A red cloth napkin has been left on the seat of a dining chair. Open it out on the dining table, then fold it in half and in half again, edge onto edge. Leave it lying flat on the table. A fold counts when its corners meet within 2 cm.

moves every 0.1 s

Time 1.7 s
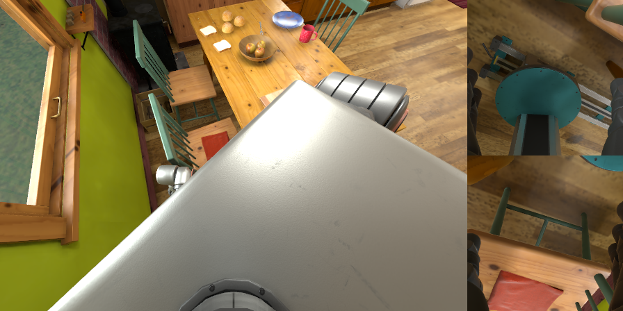C566 R513720311500600500431500427126t500425645i523574647m500574647r477574647e587621317 L433711298500600500568500573126t500576645i523426647m500426647r477426647e448637216 E453566

hold
Li500498499r500498499
Li500490495r500490495
Li500486493r500486493
Li500480489r500480489
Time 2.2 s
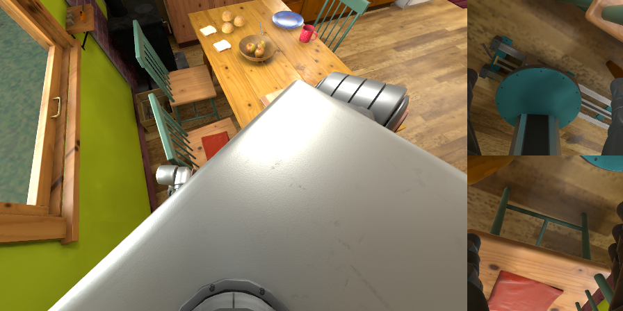C566 R513720311500600500431500427126t500425645i523574647m500574647r477574647e587621317 L433711298500600500568500573126t500576645i523418643m500426647r477418643e448637216 E453566

Li500485491r500485491
Li500487491r500487491
Li500491493r500491493
hold
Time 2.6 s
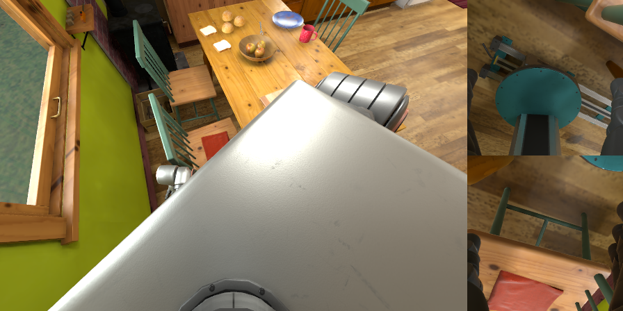C566 R513720311500600500431500427126t500425645i523574647m500574647r477574647e587621317 L433711298500600500568500573126t500576645i523400631m500426647r477400631e448637216 E453566

hold
Ri500503499r500503499
Ri500511495r500511495
Ri500517491r500517491
Ri500519489r500519489
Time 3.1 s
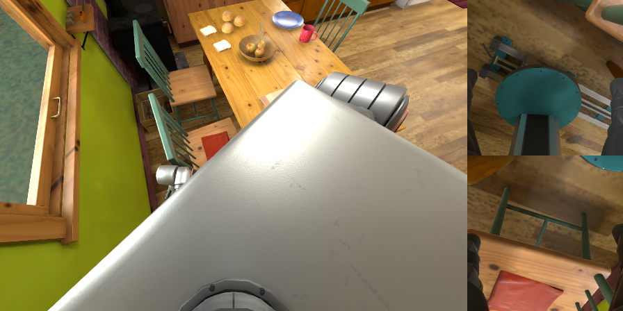C566 R513720311500600500431500427126t500425645i523586641m500574647r477586641e587621317 L433711298500600500568500573126t500576645i523398630m500426647r477398630e448637216 E453566

Ri500516489r500516489
Ri500512491r500512491
Ri500508493r500508493
Ri500505496r500505496
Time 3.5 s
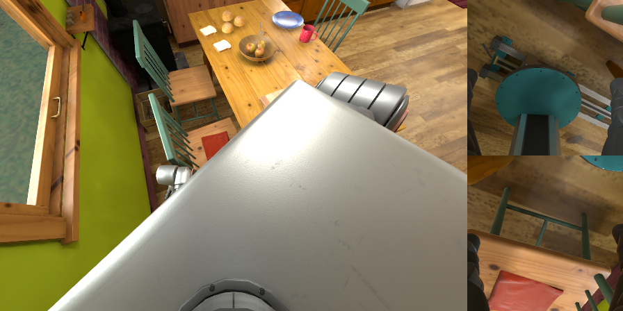C566 R513720311500600500431500427126t500424645i523601630m500574647r477601630e587621317 L433711298500600500568500573126t500576645i523398630m500426647r477398630e448637216 E453566

Rt500501500 Lm500501500
R497498503500499500500t500506500m500494500 L501495496501501501500t500494500m500506500
R493496507500496500500t500512500m500489500 L504487489503503503500t500488500m500512500
R489493512500493500500t500511500m500489500 L507477481504506506500t500489500m500511500
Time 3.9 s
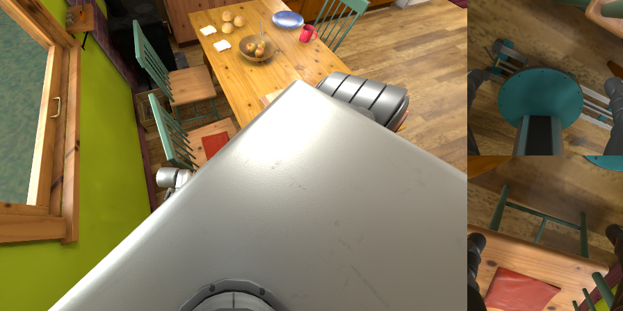C567 R511719313500600500435500424115t500433646i523603629m500565647r477603629e586621318 L434707295497600503571500571114t500567646i523398630m500435647r477398630e449638212 E453566

R484490517500491500500t500510499m500490499 L509467474506509508500t500490499m500511499
R480488520500490500500t500507499m500489499 L510461474507511510500t500493500m500511500e503505455
R477486523500488500500t500506500m500489500 L509457479507513513500t500494500m500511500e498503462
R476486525500487500500t500506500m500488500 L508455487505516516500t500494500m500512500e494501474
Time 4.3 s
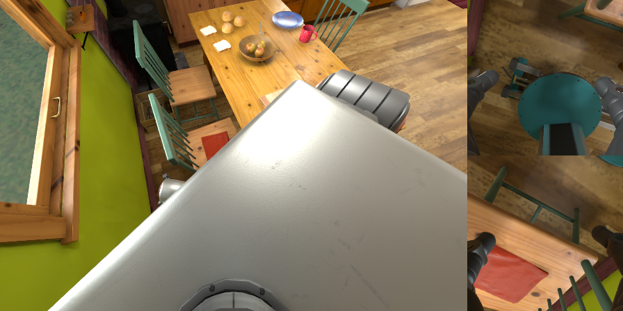C566 R503714321500600500446500416095t500441645i523603629m500553646r477603629e581621327 L437692286484598514580505559095t500560646i523398630m500447647r477398630e451641194 E453566

R475486526500487500500t500507500m500487500 L507455495503520520500t500493499m500512500e489500486
R476486527500488500500t500508500m500488500 L505454501501522523500t500492499m500512500e485499496
R478486527500488500500t500509500m500488500 L504453504501522525500t500492499m500512500e481499502
R478487528500487500500t500509500m500488500 L503452506502522525500t500491500m500512500e479499505
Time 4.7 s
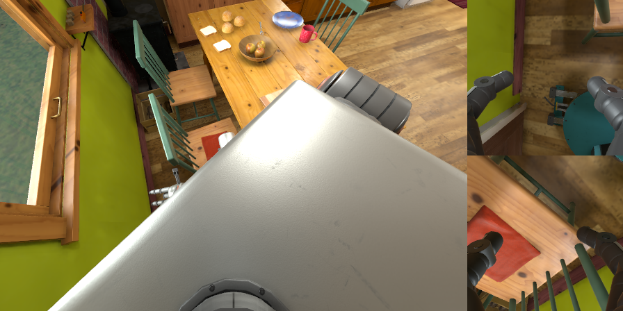C566 R492707334500600500466500406070t500449645i523603629m500537647r477603629e573620336 L439669286456585528589536529070t500551645i523398630m500463647r477398630e445641191 E453566

R478487528500484500500t500509500m500488500 L502452507502522524500t500491500m500505500e476499507
R479487529500482500500t500509500m500488500 L502452509502523524500t500490500m500505500e474497510
R479487529500481500500t500509500m500489500 L501453510502523524500t500491500e475496511
R480487529500481500500t500510500m500495500 L501453513501522523500t500489500e485497510
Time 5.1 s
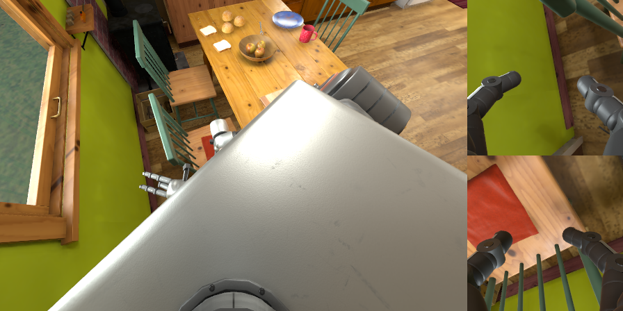C566 R482701347500600500493500400047t500459645i523603629m500524647r477603629e565616345 L440647290442566548576565502054t500540645i523398630m500469647r477398630e435639195 E453566

R481487530500482500500t500511500m500496500 L500453515499521522500t500497500i500499499m500506499r500499499e485497514
R481487531500482500500t500512500 L499453518497520520500t500489498i500501501m500519495r500501501e490497518
R480488531500483500500t500512500 L497453521495519518500t500496500i500499499m500499500r500499499e497498521
R480488530500483500500t500504499i500499501m500494499r500499501 L497454523494518516500t500493499i500499499m500504499r500499499e502498525
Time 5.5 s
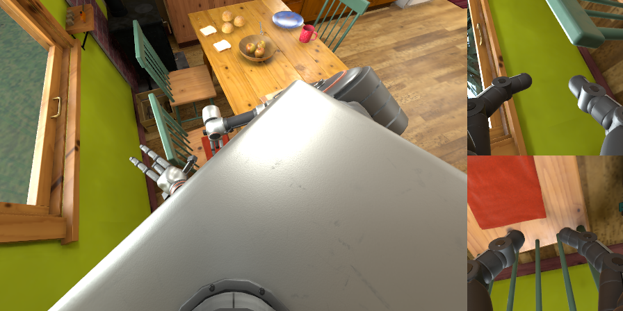C566 R474696360500600500519500402032t500472645i523603629m500521647r477603629e556612352 L440626299442552563552583478038t500533644i523399631m500477645r477399631e431638202 E453566

R481488530500483500500t500511496i500496504m500482493r500496504 L497455524494517516500t500499501i500498498m500490502r500498498e495494531
R481488530501483500500t500505499i500501500m500501500r500501500 L496456525494517516500e485489537
R480488530501482500500t500508498i500499501m500494498r500499501 L495456527493517516500e478484541
R480487530500482500500t500501501i500501499m500510503r500501499 L495457527493517515500e476481542
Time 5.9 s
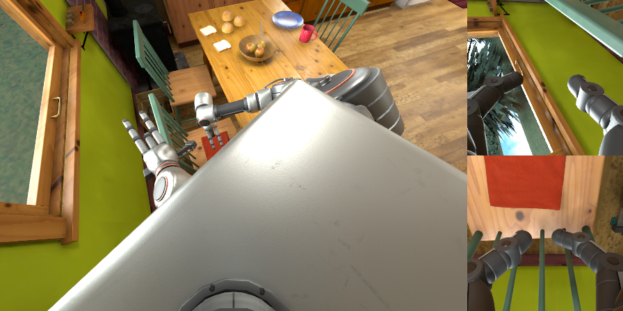C566 R465691374500600500545500411017t500479643i523601630m500513644r477601630e547608358 L438607310448546572523589460044t500532645i523399631m500470646r477399631e426634218 E453566

R480487530500483500500i500501499r500501499 L496456527494517515500i500497497r500497497e476477540
R481488530500483500500 L496456526494517515500e476474539
R481488530500483500500t500499501i500502498r500502498 L496456526493517515500e476471538
R482488528501484500500 L495456526493517515500e476468536
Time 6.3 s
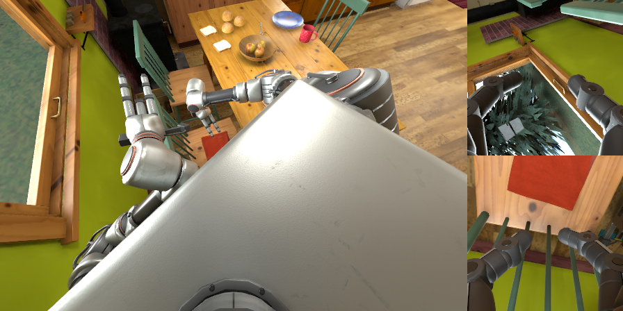C566 R457685387500600499566499425026t500477645i523601631m500521646r477601631e537603362 L437587322457543580490585449044t500532645i523399631m500470646r477399631e416623236 E453566

R483489525501485500500 L495456526494517515500e476465533
R487491521500488500500 L496461523495515514500
R490493515500491500500 L497468519495513511500
R494496509501494500500 L498478513497509507500
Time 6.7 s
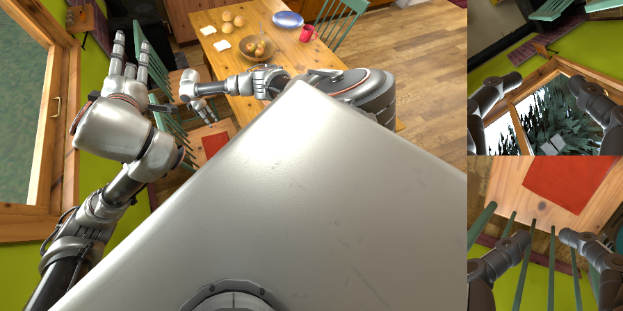C566 R452682395500600499577499437026t500477645i523601631m500521646r477601631e529599364 L435573331466543584466577447044t500532645i523399631m500470646r477399631e407609248 E453566

R496498505501497500500 L499487507499505504500
R498499503500498500500 L499494503500502502500
hold
hold
hold
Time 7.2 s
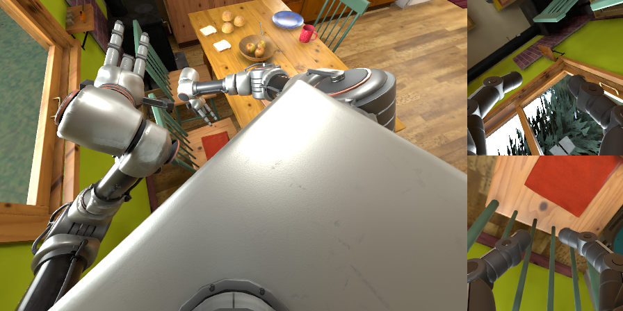C566 R451681396500600500580500440026t500477645i523601631m500521646r477601631e527599364 L435569333468542585460575447044t500532645i523399631m500470646r477399631e405606250 E453566

E510496
E534485
E567470
E599456
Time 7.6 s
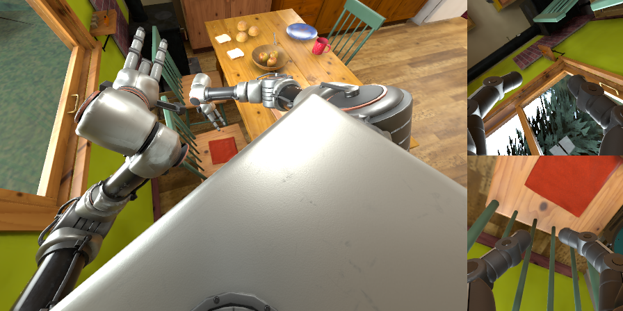C563 R471682400500600500572500431026t500477645i523601631m500521646r477601631e542600359 L447570339478542588454575453044t500532645i523399631m500470646r477399631e408606260 E460563

E620446
E626444
E615449
E588461
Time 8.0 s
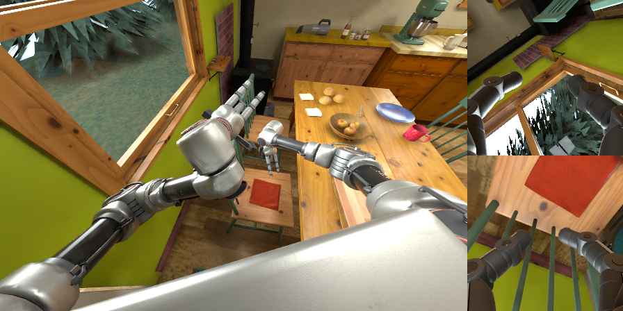C552 R546686392500600500534500406026t500477645i523601631m500521646r477601631e592603323 L498574348519542589438575478044t500532645i523399631m500470646r477399631e428610294 E486551

E553476
hold
hold
hold
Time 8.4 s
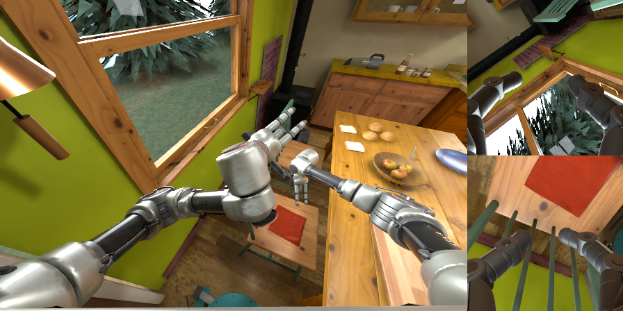C545 R583688374500600500510500401026t500477645i523601631m500521646r477601631e611605297 L526576343540542581435575493044t500532645i523399631m500470646r477399631e445612308 E500545

hold
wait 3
R500503500e500504499 L500503500e499502501
R500508500e500509499 L500508500e499507501
R500514500e501514500 L500514500e500513500
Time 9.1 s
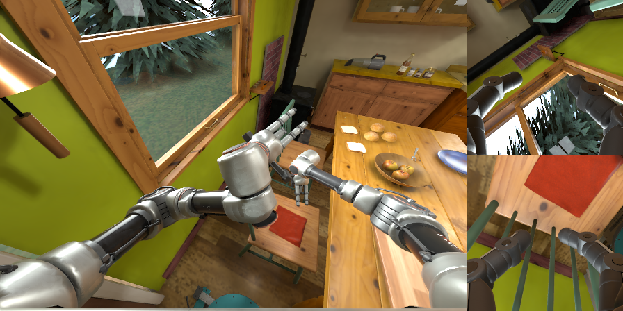C545 R583688374500600500510500400026t500477645i523601631m500521646r477601631e611605296 L526576343540542581435575493044t500532645i523399631m500470646r477399631e445612308 E500545

R500518501e501518500 L500518500e501519500
R500522501e500522500 L500523500e500522499
R500526500e499524499 L500526500e498524498
R500527500e498523499 L500527500e497524498
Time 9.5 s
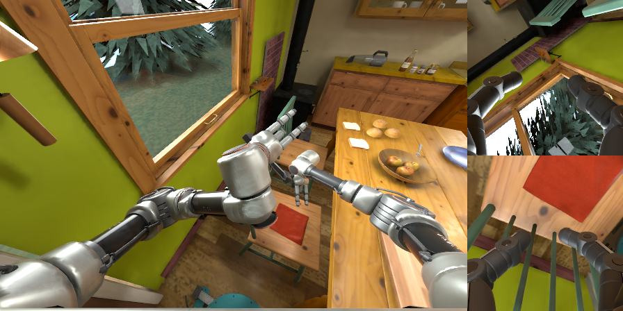C545 R583688374500600500510500400026t500477645i523601631m500521646r477601631e611607296 L526576343540542581435575493044t500532645i523399631m500470646r477399631e444613308 E500545

R500524500e499522500 L500524500e499522499
R500521500e501521499 L500521500e500521500
R500521500e501521499 L500520500e501521500
R500521500e501521499 L500521500e500521500
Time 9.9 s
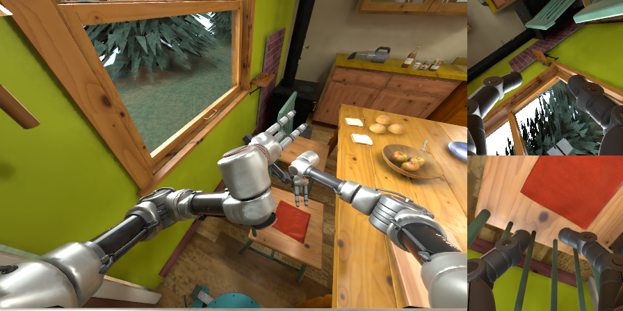C545 R583689374500600500510500400026t500477645i523601631m500521646r477601631e610606296 L526577343540542581435575493044t500532645i523399631m500470646r477399631e444613307 E500545

R500521500e501521499 L500521500e500521500
R500521500e501521499 L500521500e500521500
R500521500e500521499 L500521500e500521500
R500519500e501520499 L500520500e501520500
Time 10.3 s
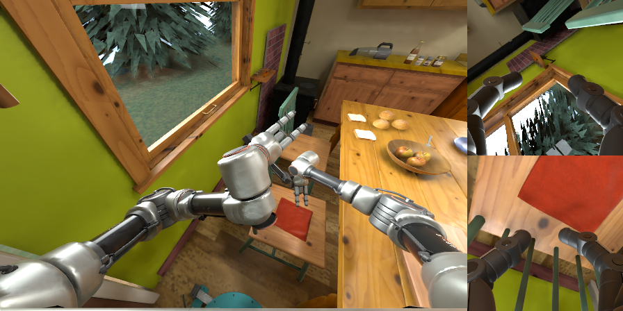C545 R583689374500600500510500400026t500477645i523601631m500521646r477601631e610606296 L526578343540542581435575494044t500532645i523399631m500470646r477399631e444613307 E500545

R500521500e501521499 L500521500e500521500
R500522500e500522499 L500522500e500522500
R500522500e500522499 L500522500e500522500
R500520500e501521500 L500520500e501521500
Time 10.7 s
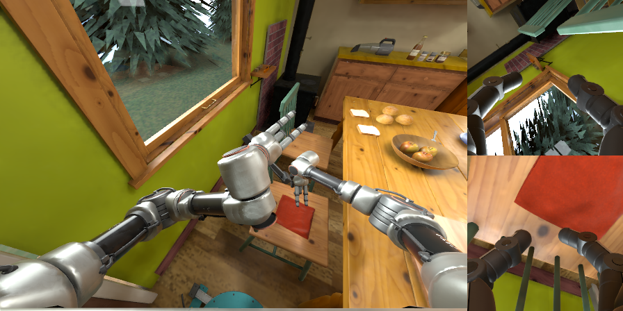C545 R583689374500600500510500400026t500477645i523601631m500521646r477601631e611606296 L526578343540542581435575493044t500532645i523399631m500470646r477399631e444613307 E500545

R500521500e501521500 L500520500e501521500
R500521500e501521500 L500520500e500521500
R500518500e502520499 L500518500e501519501
R500513500e503517499 L500514500e503516502
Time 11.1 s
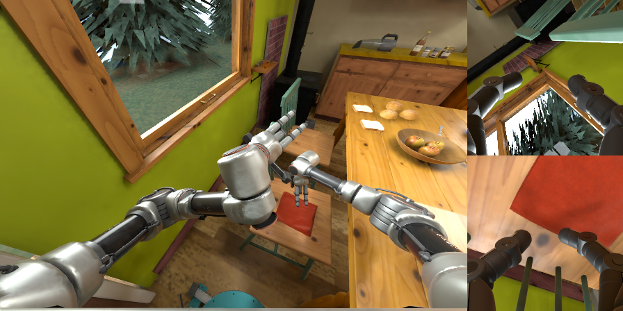C545 R583689373500600500510500401026t500477645i523601631m500521646r477601631e611605296 L526577343540542581435575494044t500532645i523399631m500470646r477399631e445612308 E500545

R501508500e502511499 L500508500e502510502
Re500504500
hold
R499501500 L500501500
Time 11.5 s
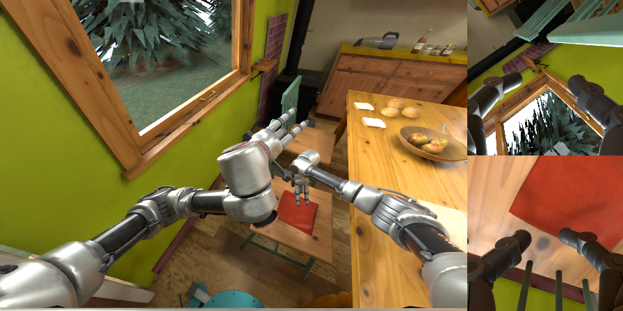C545 R584687374500600500510500400026t500477645i523601631m500521646r477601631e611605296 L526575343540542581435575493044t500532645i523399631m500470646r477399631e445611308 E500545

hold
hold
R499509504
R498518508501499500500
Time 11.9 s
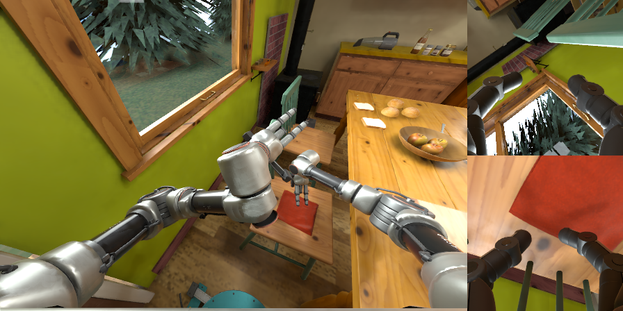C545 R583689374500600500510500400026t500477645i523601631m500521646r477601631e610606297 L526576343540542581434575493044t500532645i523399631m500470646r477399631e445612308 E500545

R497525512501498500500
R497529512500498500500
R498528509
R499525505
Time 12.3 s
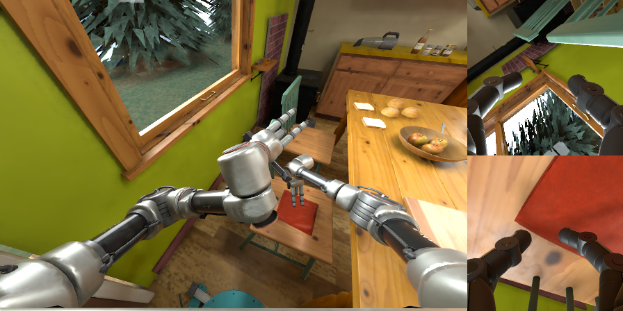C545 R582701379500600500512500401026t500477645i523601631m500521646r477601631e598609302 L526576343540542581434575493044t500532645i523399631m500470646r477399631e445612308 E500545

R499520502
R499516501
R500510500
hold
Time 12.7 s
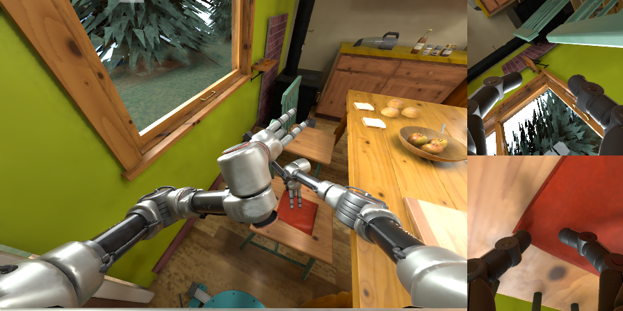C545 R582708379500600500512500401026t500477645i523601631m500521646r477601631e591611303 L526576343540542581435575493044t500532645i523399631m500470646r477399631e445612308 E500545

hold
hold
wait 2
R500501500
R500502500
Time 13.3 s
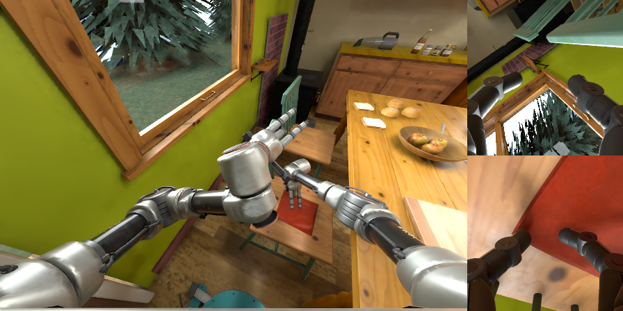C545 R582708379500600500512500401026t500477645i523601631m500521646r477601631e591611303 L526576343540542581435575493044t500532645i523399631m500470646r477399631e445612308 E500545

R500503500
hold
R500502500
R500502500
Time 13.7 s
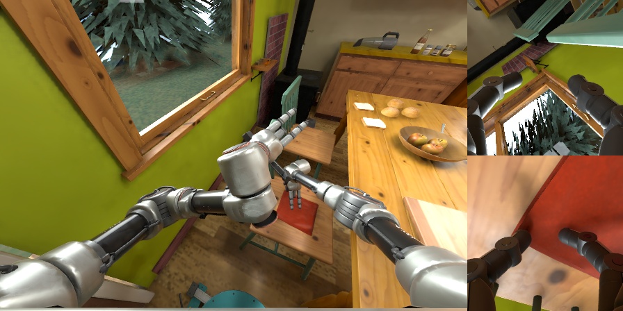C545 R582709379500600500512500401026t500477645i523601631m500521646r477601631e590611304 L526576343540542581435575493044t500532645i523399631m500470646r477399631e445612308 E500545

R500502500
hold
R500502500t500503500i500502498m500498500r500502498
Rt500505500m500496500
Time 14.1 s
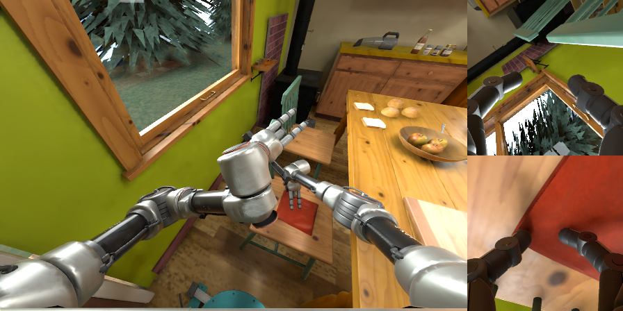C545 R582709379500600500512500401026t500477645i523601631m500521646r477601631e589611304 L526576343540542581435575493044t500532645i523399631m500470646r477399631e445612308 E500545

hold
Rt500505500m500496500
Rt500505500m500496500
R500501500t500505500m500496500
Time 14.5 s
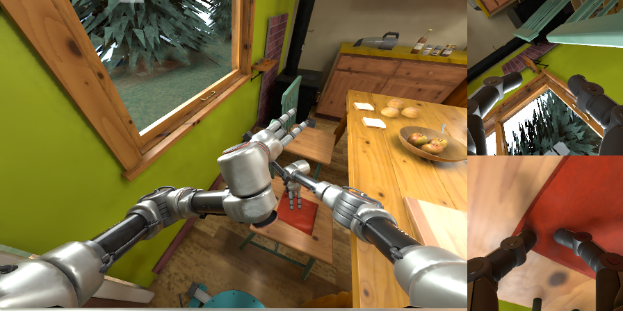C545 R582710379500600500512500401015t500483645i523600632m500516646r477600632e589611304 L526576343540542581435575493044t500532645i523399631m500470646r477399631e445612308 E500545

Rt500505500m500496500
R500501500t500505500m500496500
R500502500t500505500m500496500
Rt500505500m500496500
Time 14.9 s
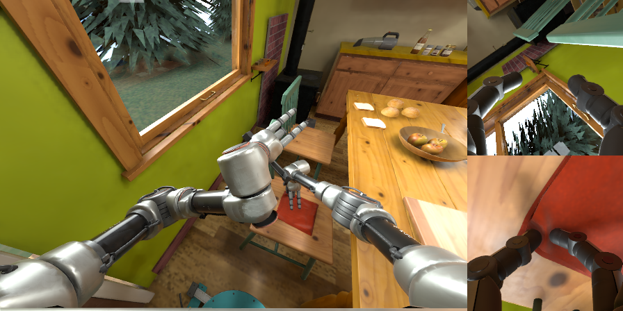C545 R582710380500600500512500401006t500488645i523600632m500512646r477600632e588611304 L526576343540542581435575493044t500532645i523399631m500470646r477399631e445612308 E500545

Rt500505500m500495500
Rt500505500m500495500
Rt500505500m500495500
Rt500503500m500494500
R500503499t500501499m500498499
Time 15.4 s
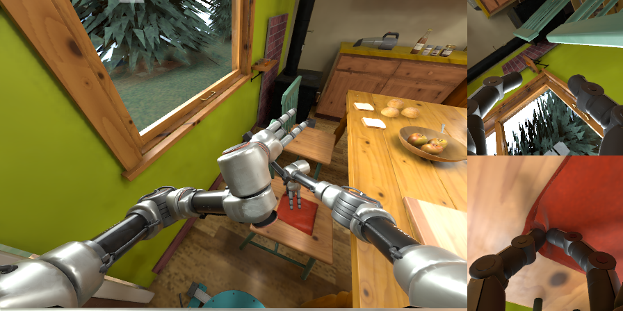C545 R582710380500600500512500401000t500492646i523600632m500509648r477600632e588611304 L526576343540542581435575494044t500532645i523399631m500470646r477399631e445612308 E500545

R500503499t500512494i500501499m500482491r500501499
Rt500522488i500498501m500469481r500498501
R500502499t500528483i500495504m500460471r500495504
Rt500528483i500494505r500494505
Ri500496503r500496503
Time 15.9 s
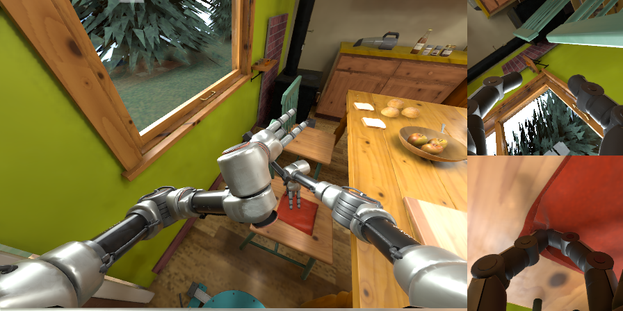C545 R582710380500600500512500401000t500496644i523594636m500505646r477594636e588611304 L526576343540542581435575493044t500532645i523399631m500470646r477399631e445612308 E500545

Rt500523486i500497502m500463474r500497502
Ri500497502r500497502
Ri500497502m500462473r500497502
R500500500i500497502r500497502
R500493500
R500486500
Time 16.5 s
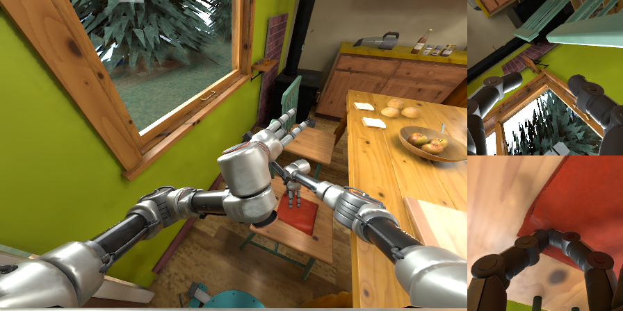C545 R582708379500600500512500401000t500496643i523588641m500506647r477588641e590611304 L526576343540542581435575493044t500532645i523399631m500470646r477399631e445612308 E500545

R500484500
R500486500
R500492500
R500497500
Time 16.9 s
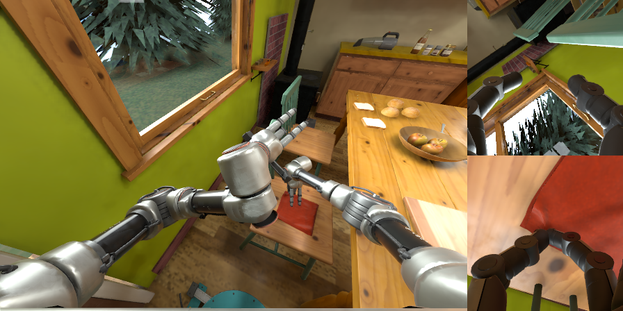C545 R582703379500600500512500401000t500496643i523588641m500506647r477588641e595610302 L526576343540542581435575493044t500532645i523399631m500470646r477399631e445612308 E500545

hold
hold
R501502498t500520487i500498501m500466476r500498501
R501504496499499500500t500510493i500502498m500477485r500502498
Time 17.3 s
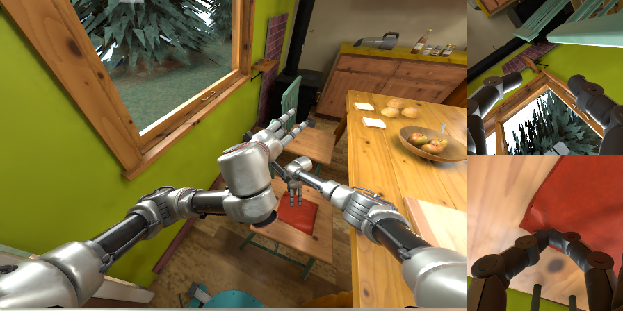C545 R582704379500600500512500401000t500496643i523586642m500506647r477586642e596610302 L526576343540542581435575493044t500532645i523399631m500470646r477399631e445612308 E500545

R502506495498499500500t500492499i500508494m500500496r500508494
R502506495497499500500t500479501i500511492m500517500r500511492
R501506496t500479501i500512491m500520501r500512491
R500506498i500510492m500516502r500510492
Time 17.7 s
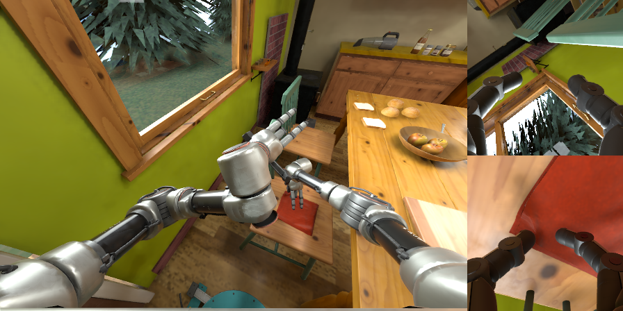C545 R583706377500600497514497401019t500481644i523596634m500518646r477596634e594610302 L526576343540542581435575493044t500532645i523399631m500470646r477399631e445612308 E500545

R500507499t500492501m500507501
R500506500
R500505501t500499500i500501499r500501499
R500504501t500501500m500499500
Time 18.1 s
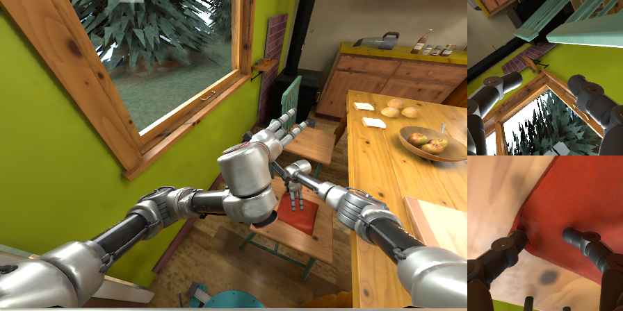C545 R583709377500600497514497401033t500474645i523602629m500525647r477603629e592611303 L526576343540542581435575493044t500532645i523399631m500470646r477399631e445612308 E500545

R500503500
hold
R500500500
Rm500499500
hold
R500501500
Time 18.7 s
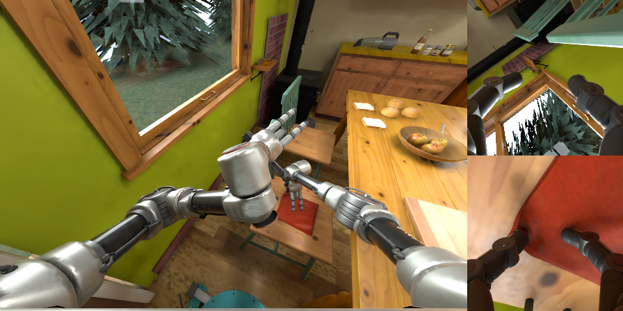C545 R583709377500600497514497401031t500475645i523603629m500523647r477603629e591611303 L526576343540542581435575493044t500532645i523399631m500470646r477399631e445612308 E500545

R500502500
R500503500
R500503500
Rt500501501
